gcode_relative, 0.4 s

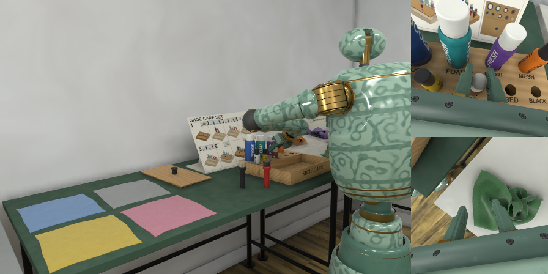R 430 -358 186, 1 1 -100, 87 -50 0, 44. L 522 5 102, 77 -5 -64, -8 -100 -1, 23. Base. Camera -557 1256 466, 78 -60 -18, -61 -79 -3

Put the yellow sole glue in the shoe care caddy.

T2 G91 G1 X0.7 Y-0.1 Z-5.5 A0.0 B0.0 C0.0 S18.8
